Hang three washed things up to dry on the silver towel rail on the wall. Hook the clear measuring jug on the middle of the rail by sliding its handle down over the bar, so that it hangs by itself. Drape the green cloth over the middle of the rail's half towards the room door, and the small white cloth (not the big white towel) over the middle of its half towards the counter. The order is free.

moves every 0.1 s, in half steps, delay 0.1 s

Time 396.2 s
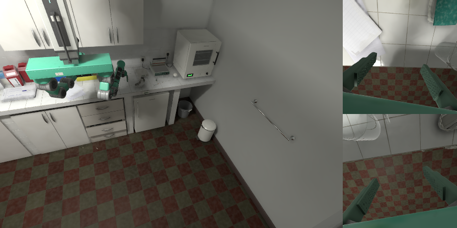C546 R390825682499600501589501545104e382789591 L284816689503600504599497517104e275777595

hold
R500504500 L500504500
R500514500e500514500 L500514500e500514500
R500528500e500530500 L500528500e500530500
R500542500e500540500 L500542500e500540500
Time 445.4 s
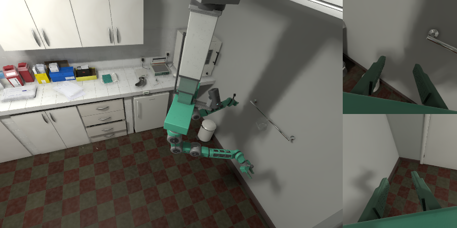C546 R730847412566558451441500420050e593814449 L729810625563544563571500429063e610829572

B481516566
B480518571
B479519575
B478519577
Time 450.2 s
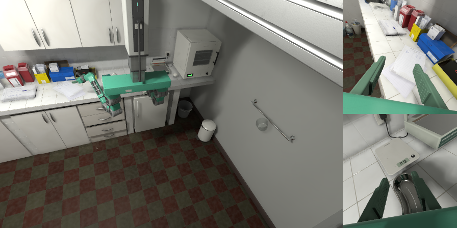C546 R430847767500558582600500500050e483814634 L258810641411544514515500599063e373829575

B511528570
B510526565
B510524561
B510522555
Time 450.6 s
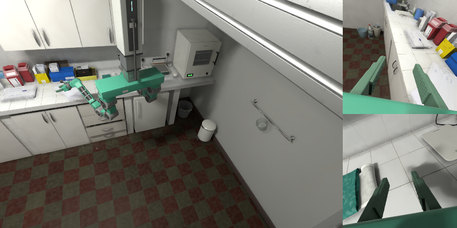C546 R376847758483558580598500521050e455814639 L235810598411544495494500600063e361829558

B509519549
B507517542
B506514537
B505512530
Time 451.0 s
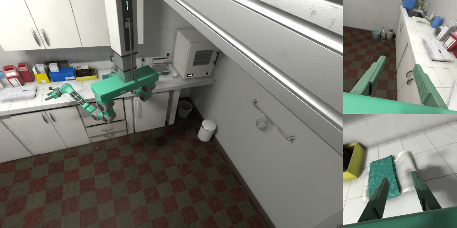C546 R340847745472558577594500534050e434814638 L224810567412544482480500598063e354829544

B504509523
B503506515
B502503508
hold
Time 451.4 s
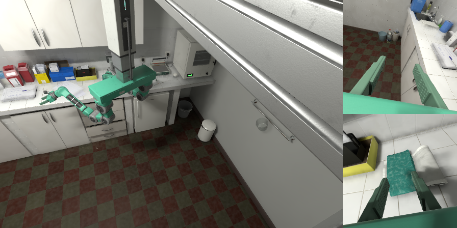C546 R326847738467558575591500540050e425814637 L221810552414544476474500597063e351829537

hold
hold
hold
hold
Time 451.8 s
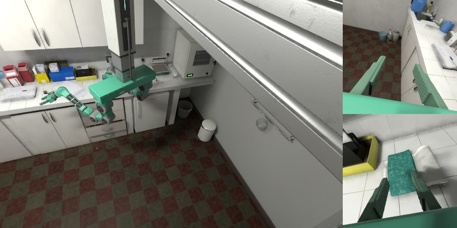C546 R326847738467558575591500541050e424814637 L221810552414544476474500596063e351829536

R495522509
R490548518
R489568524
R488570526
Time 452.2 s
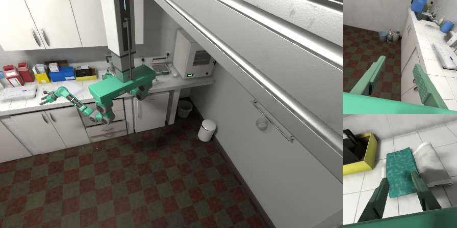C546 R324854740467558575591500541050e423814638 L221810552414544476474501596063e351829536

R490562520
R492548512
R496536507
R499534504
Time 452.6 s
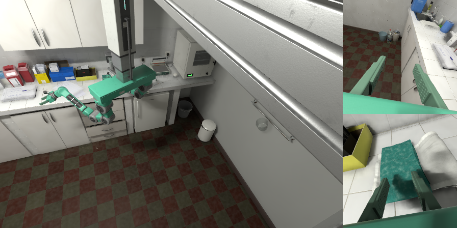C546 R322866744467558575591500541050e419814642 L221810552414544476474501596063e351829536

R500530500
R500528500
R500518500
hold
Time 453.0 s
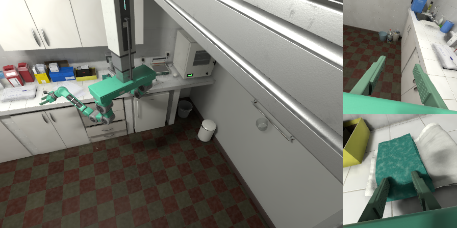C546 R322872745467557575591500541049e418815643 L221810552414544476474501596063e351829536

hold
hold
R502504499500500500490
R502500501500500500490
R502500501498500499490
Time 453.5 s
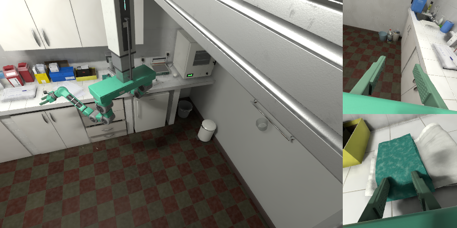C546 R322872745466557575591500541049e418816643 L221810552414544476474500596063e351829536

R501502502
hold
R499502502501500498490
R499502502501500498490
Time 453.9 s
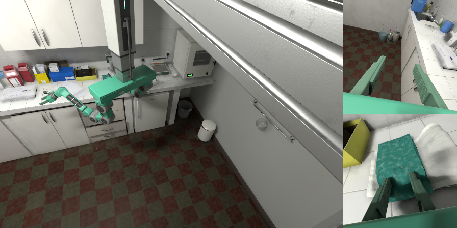C546 R322872745466557575591500541040e418815643 L221810552414544476474500596063e351829536

R499502502500500500490
R499502502500500500490
R499502502
R499500502500500500490
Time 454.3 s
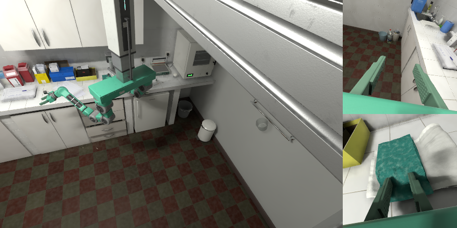C546 R322872745467557575591500541032e417815644 L221810552414544476474500596063e351829536

R499500502500500500490
R499500502500500500490
R500500500500500500490
R500500500500500500492
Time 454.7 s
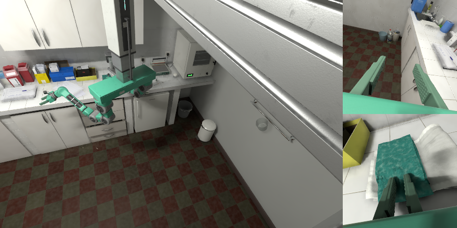C546 R321872746467557575591500541016e417815644 L221810552414544476474500596063e351829536

R500500500500500500495
R498500499
hold
hold
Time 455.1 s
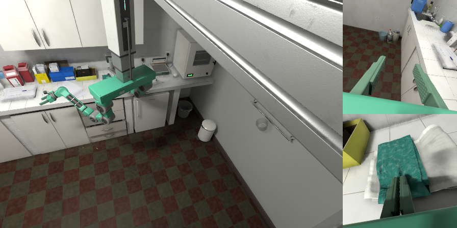C546 R321872746467557575591500541004e417815644 L221810552414544476474500596063e351829536

hold
R500476500500500500490 L501508482501492498500
R501450498 L501516461502484499500
R501432496 L503522440502476499500
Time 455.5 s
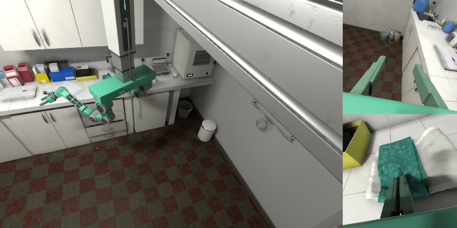C546 R321868746467557575591500541004e417814644 L221811550415545473470500595063e351829536

R505428489 L505528426503470497500
R508414481 L506532418506466495500
R510404472 L507534414505464497500
R511396470 L507534414505464497500
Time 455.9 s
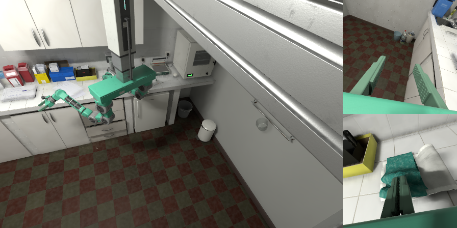C546 R323851743467557575591500541003e420812641 L222817534424548457449498586063e350830535

R513396470 L507536414506464495500
R519398472 L507532414504464495500
R526396474 L508534417504464495500
R537396480500502500500 L511536415505464497500
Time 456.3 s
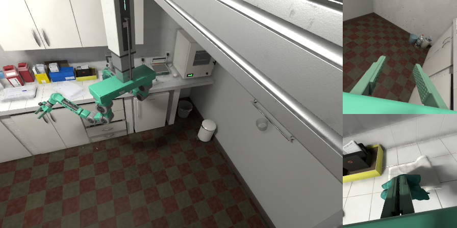C546 R326829736467557575591500541003e424810637 L223824515439552440428497570063e347829533

R546402486500504500500 L510534417505464497500
R559408492500506500500 L510534417504464495500
R568412497500506500500 L509532419504462495500
R576420504500508500500 L511534420505464497500
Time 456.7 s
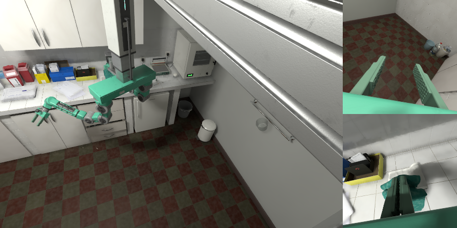C546 R337808733468556576592500538003e429806634 L226832497459556428412497548063e341827530

R581424508500508500500e520500502 L511534420505464497500e484490489
R585428509501508498500 L511534420506464495500e463476478
R585430511501508498500 L510532424506464495500e456470479
R586426511500508500500 L507526429505468497500
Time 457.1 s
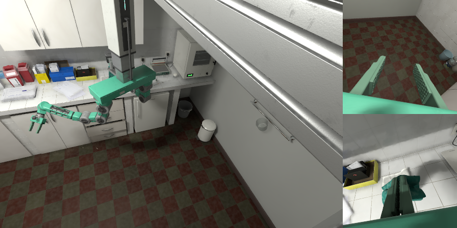C546 R355792735472556578594500533003e434806634 L228839480481559422402498522063e334823526

R586432511500508500500 L509528440503472497500
R587430509502508501500 L507522454503478497500
R585430509502508501500 L505512470502486499500
R587428509500508500500 L502506486
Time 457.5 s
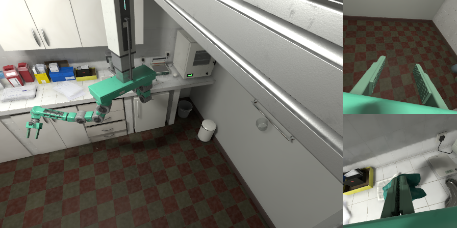C546 R373777737476555580596500528003e439802635 L230844468498561421400500503063e326817521

R586428511500510500500 L501504496500498500500
R586428511500510500500
R583430508501508498500
R579434507502508499500
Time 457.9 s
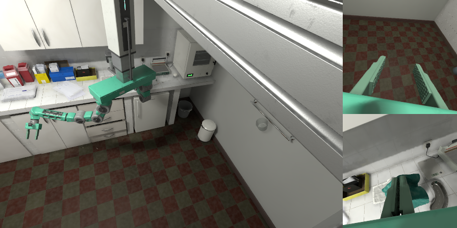C546 R392761739481555581597500523003e441799639 L230845467499561421400500501063e325816520

R571442507502506501500
R553458505500506500500
R536470505
R516486503
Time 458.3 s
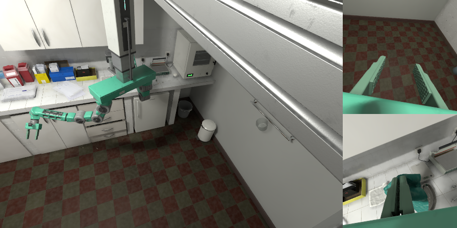C546 R405750740484555582598500519003e444794643 L230845467499562421400500501063e325816520

hold
hold
hold
hold
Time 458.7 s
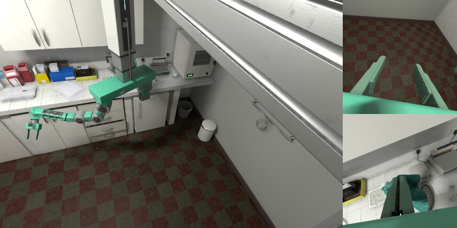C546 R406749741485555582598500519003e444793644 L230845467499561421400500501063e325816520

hold
hold
hold
hold
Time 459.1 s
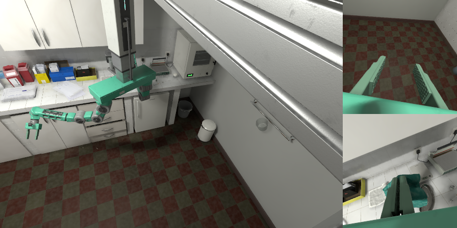C546 R406749741485555582598500519003e444793644 L230845467499561421400500501063e325816520

hold
hold
hold
hold
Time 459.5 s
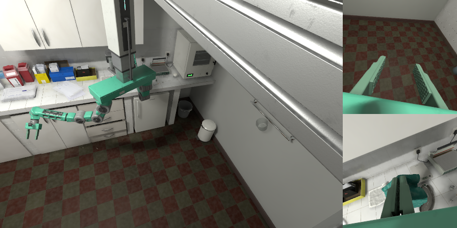C546 R406749741485555582598500519003e444793644 L230845467499561421400500501063e325816520

hold
hold
hold
hold
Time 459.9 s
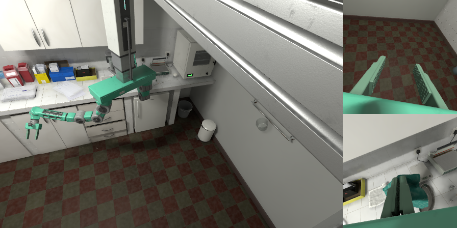C546 R406749741485555582598500519003e444793644 L230845467499561421400500501063e325816520

hold
hold
hold
hold
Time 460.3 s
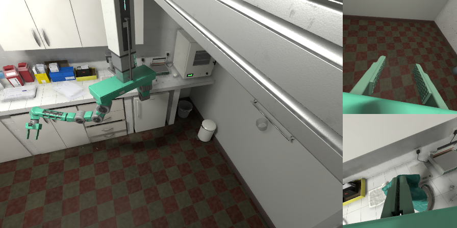C546 R406749741485555582598500519003e444793644 L230845467499561421400500501063e325816520

hold
hold
hold
hold
